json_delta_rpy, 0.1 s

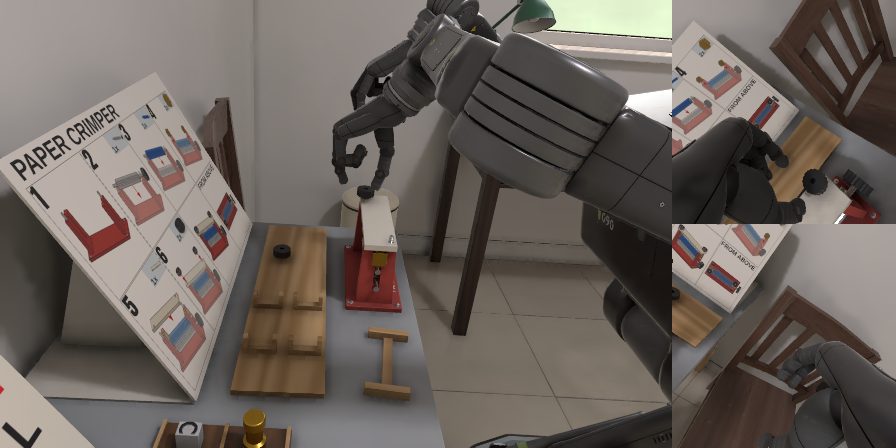R 432 -332 188, 0 0 -100, 100 1 0, 58, tips 15 10 124, 24 83 126, 6 83 125, -10 40 66, -21 39 60. L 478 -101 144, -2 0 -100, -95 33 2, 22, tips 15 -21 125, 15 -72 126, 7 -43 75, -10 -41 66, -21 -39 59. Base. Camera 522 617 423, -2 -89 -45, -100 -1 7

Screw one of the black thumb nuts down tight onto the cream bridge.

{"left": {"position": {"x": 0.4, "y": -0.1, "z": -8.2}}}
